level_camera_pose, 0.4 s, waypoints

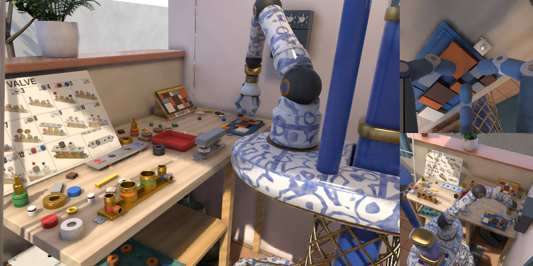R 243 369 1376, 1 100 0, 95 -1 -31, 32, tips 0 -23 132, 21 12 133, -22 12 132. Base. Camera 1193, 1 32 95, 100 -3 0
R561592594501600500595499469032t500500500i500500500m500500500 B500500500

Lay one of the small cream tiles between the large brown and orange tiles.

R544591605501600500587499550032t500500501m500500501 B499500500
